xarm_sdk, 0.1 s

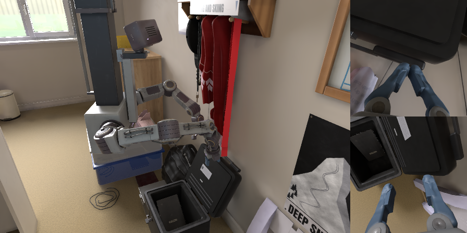R 508 -72 641, 10 30 -95, 93 30 19, 44. L 530 222 574, 45 -4 -89, -31 93 -20, 0. Base. Camera 334 -1012 1349, -2 90 -43, 100 1 -1
right.set_servo_cartesian([508.0, -72.5, 641.4, 168.6, -14.5, 110.8])
right.set_gripper_position(522)
left.set_servo_cartesian([530.2, 222.1, 573.8, -167.4, 23.6, -156.1])
left.set_gripper_position(0)
base.move(0.0, 0.0, 0.0)

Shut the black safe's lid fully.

right.set_servo_cartesian([518.9, -56.8, 626.8, 168.3, -12.2, 114.3])
left.set_servo_cartesian([571.9, 239.0, 575.4, -168.0, 25.4, -156.4])
base.move(0.0, 0.1, 0.0)
